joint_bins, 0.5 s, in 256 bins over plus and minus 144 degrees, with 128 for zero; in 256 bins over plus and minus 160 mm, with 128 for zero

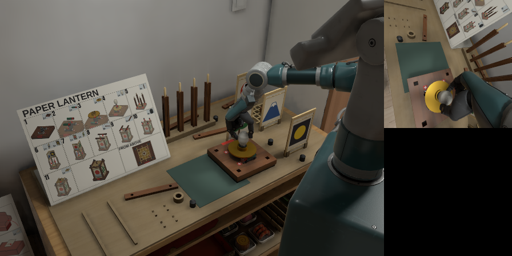R joints 32 86 -45 92 90 -60 -11, 431 -479 117, -34 -8 -94, 91 23 -34, 18, tips 15 24 124, 14 70 125, 6 44 63, -10 42 56, -22 41 51. Torso joints 697. Base. Camera 29 486 881, 43 -69 -58, -85 -53 0

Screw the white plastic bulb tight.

127 129 128 133 112 122 188 7 128 128 128 128 128 128 128 128 128 128 128 128 128 128 128 128 128 128 128
